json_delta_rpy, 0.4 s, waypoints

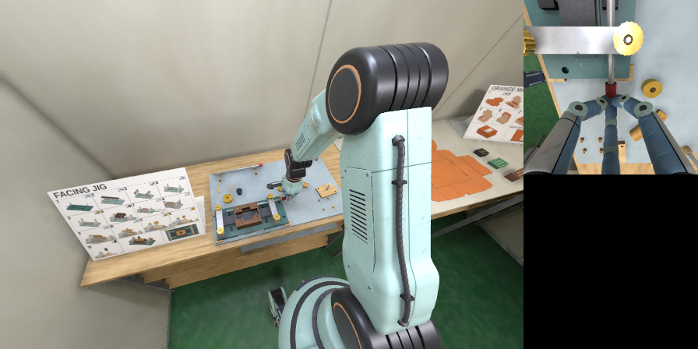R 397 -19 64, 0 -1 -100, 86 -50 1, 0, tips 0 -6 147, 6 5 148, -7 5 147. Base. Camera 44 192 734, 59 -15 -79, -24 -97 0

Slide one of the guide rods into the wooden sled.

{"arm": {"position": {"x": 0.9, "y": 41.2, "z": 1.0}, "rotation": {"roll": 0.3, "pitch": 0.0, "yaw": 0.0}, "thumb": {"thumb_x": 0.0, "thumb_y": 5.7, "thumb_z": -2.1}, "index": {"index_x": -6.7, "index_y": -4.4, "index_z": -3.8}, "middle": {"middle_x": 5.9, "middle_y": -3.3, "middle_z": -3.1}}, "base": {"forward": -0.1, "left": 0.1, "turn_left": 0.0}}
